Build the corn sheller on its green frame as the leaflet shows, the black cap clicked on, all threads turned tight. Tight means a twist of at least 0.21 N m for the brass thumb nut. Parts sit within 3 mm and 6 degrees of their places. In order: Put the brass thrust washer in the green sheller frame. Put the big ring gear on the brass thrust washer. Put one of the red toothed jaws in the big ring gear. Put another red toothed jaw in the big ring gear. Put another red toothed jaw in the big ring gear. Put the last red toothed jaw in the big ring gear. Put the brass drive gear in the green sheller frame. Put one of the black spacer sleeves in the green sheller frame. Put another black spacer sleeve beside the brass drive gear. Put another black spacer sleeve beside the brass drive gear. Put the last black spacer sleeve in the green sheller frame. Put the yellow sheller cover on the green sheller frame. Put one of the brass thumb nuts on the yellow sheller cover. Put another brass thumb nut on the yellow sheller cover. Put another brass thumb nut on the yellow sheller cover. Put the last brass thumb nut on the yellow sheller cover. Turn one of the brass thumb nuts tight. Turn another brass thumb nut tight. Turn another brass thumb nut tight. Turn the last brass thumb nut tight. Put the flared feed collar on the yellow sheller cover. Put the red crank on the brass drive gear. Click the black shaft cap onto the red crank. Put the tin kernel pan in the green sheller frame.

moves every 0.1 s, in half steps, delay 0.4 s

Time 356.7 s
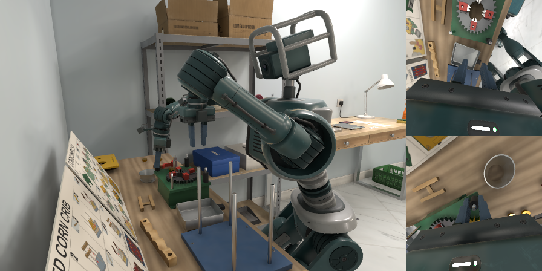C513 R449594508483599498484499599019e508523563 L494557463500600500591500542030e499500388

R500470500
R501440503e513470501
R502418515501506505500e524458507
R505408531504512509500e534458520
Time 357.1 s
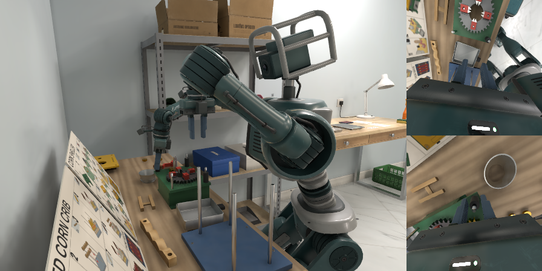C513 R449595508483599498484499599030e508524563 L494553463500600500591500542030e500499388

R512416551504518516500e547462535
R513426568506524522500
R515432576505526524500
R515432576505526524500
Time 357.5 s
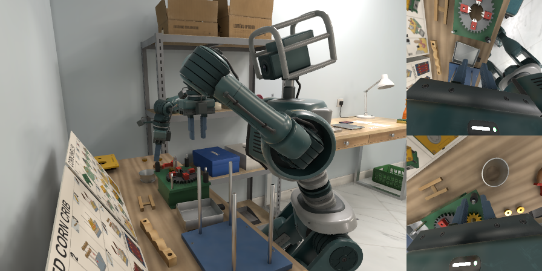C513 R449583509482598499486498599030e511518564 L494553463500600500591500542030e500499389

R516434575503526523500
R516432575502526524500
R514432574501524526500
R514434571501522526500e559500533
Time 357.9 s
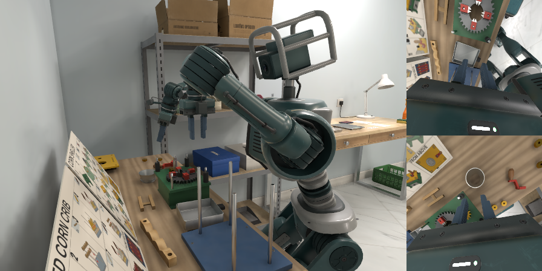C513 R452566523467594506503494600030e523511573 L494553463500600500591500542030e500499388

R513442564500520523500
R512454551499516518500
R507474527498508511500
R502490508
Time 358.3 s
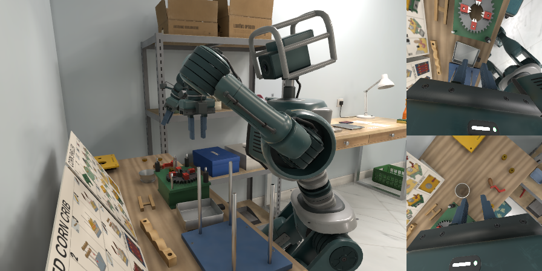C513 R455551539452586515523496597030e536510582 L494553463500600500591500542030e500499388

hold
hold
hold
hold
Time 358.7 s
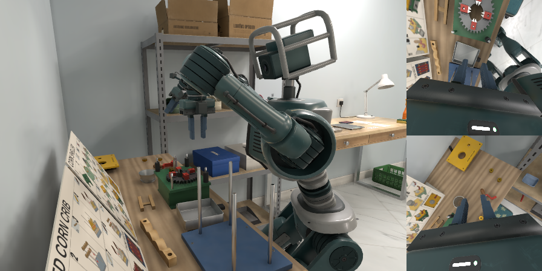C513 R458541550442579521535500594030e545512587 L494553463500600500591500542030e500499388

B500500503
B500500510
B500500520
B501500530
B501500540
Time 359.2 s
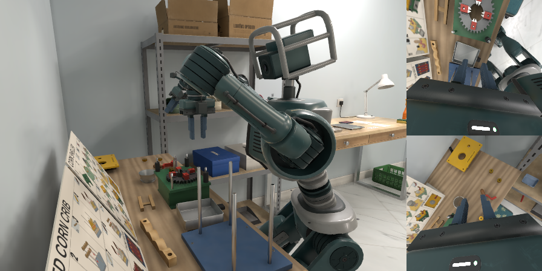C513 R458541550442579521534500594030e545512587 L494553463500600500591500542030e500499388

B501500550
B501501557
B501501564
B501500570
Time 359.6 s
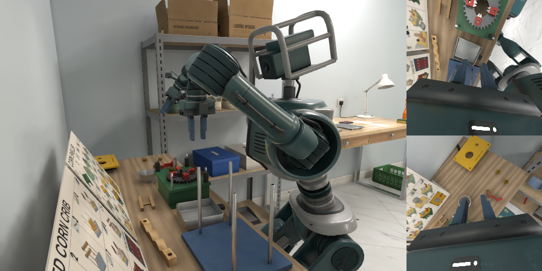C513 R452541541441579517528500596030e538512585 L494553457500600500587500549030e504499384

R500500500 B502500574
B502500577
B502500578
B501501577
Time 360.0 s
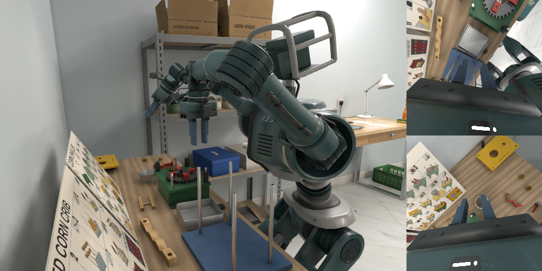C513 R441541521439579507512500599030e518512576 L495553444500600500579500562030e519499373

B501501576
B501500575
B502500570
B502500563
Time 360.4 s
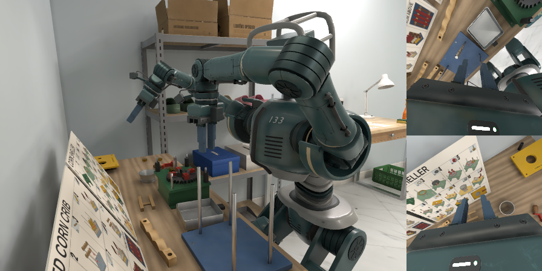C513 R430541483439579491486500599030e492512559 L502553423500600500560500580030e540499362

B501500557
B501500550
B501501541
B500501531
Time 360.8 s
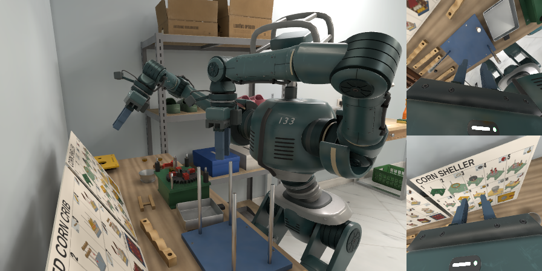C513 R428541450443579478465500593030e472512537 L512553408500600500541500591030e564499356

B500500521
B500500511
hold
hold
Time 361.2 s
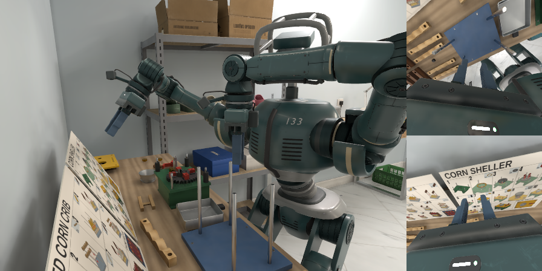C513 R431541428447579470452500587030e461512520 L521553399500600500527500596030e580499355

R497498505
R482494526502506501500
R465488551501512503500
R453482572500516504500
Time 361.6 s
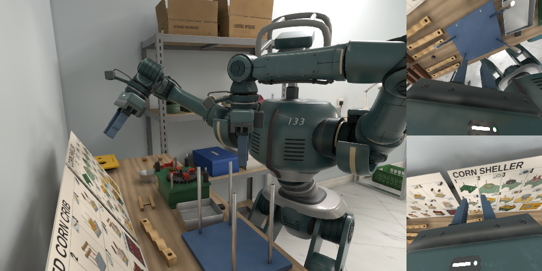C513 R433541424447579469449500586030e459512515 L523553397500600500524500597030e585499355

R444478586501518505500
R440478590503518507500
R441478588503518507500e512524542
R441478588501520505500
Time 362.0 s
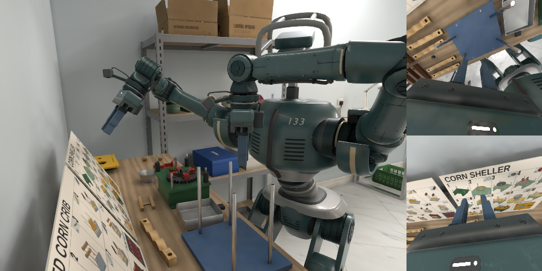C513 R427539432445578472454499589030e459514519 L523553397500600500524500597030e585499355

R440476590500520507500
R440478590499520509500
R441478588499518509500
R441476588499518509500
